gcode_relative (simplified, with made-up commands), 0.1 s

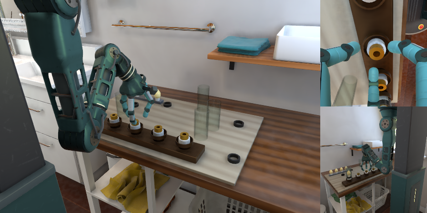R 347 29 105, 0 0 -100, -82 57 0, 52, tips 0 -33 152, 30 17 153, -31 18 153. Base. Camera -256 -492 528, 74 51 -44, 55 -84 -4

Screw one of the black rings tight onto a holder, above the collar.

G91 G1 X15.5 Y-13.2 Z8.1 A0.0 B-0.1 C-1.3 S51.4
